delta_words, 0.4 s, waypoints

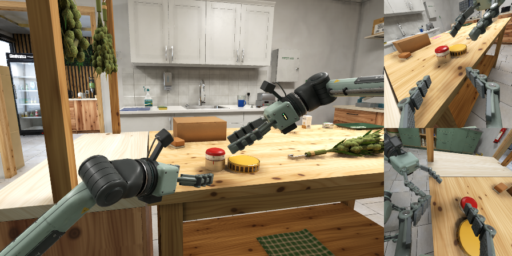R 111 140 530, -81 57 13, 15 0 99, 84. L -2 207 479, 53 30 79, 83 0 -56, 88. Camera 247, 0 19 98, 100 0 0

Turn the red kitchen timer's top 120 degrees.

R left 2 down 6 away 28 tipnear 1 cw 7 tipright 3 close 4 L right 19 down 4 away 48 tipnear 1 cw 9 tipleft 1 close 6
